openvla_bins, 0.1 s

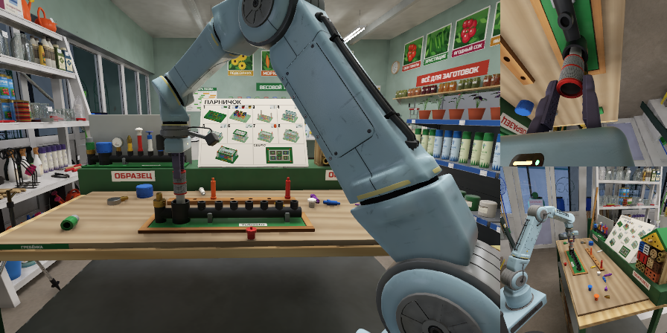R -178 16 650, 0 98 18, 3 18 -98, 31. Base. Camera 288, 0 -98 -18

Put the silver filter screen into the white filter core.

128 133 129 128 128 128 100 128 128 128
